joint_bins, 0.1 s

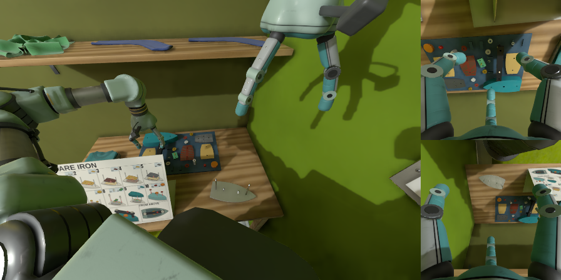R joints 161 -3 -132 82 -43 99 108, 383 22 556, 0 0 -100, 0 100 0, 142, tips 0 -82 147, 71 41 147, -71 41 147. L joints 121 79 -123 111 127 -103 30, 398 447 244, -1 0 -100, -84 54 1, 94, tips 0 56 147, 48 -28 147, -47 -27 147. Torso joints 397. Base. Camera 112 25 678, 64 31 -70, 42 -91 -1

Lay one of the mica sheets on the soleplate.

128 128 128 128 128 128 128 255 128 128 128 128 128 128 128 128 128 120 129 132 122 124 132 150 169 128 128 128 128 128 128 128 128 128 128 128 128 128
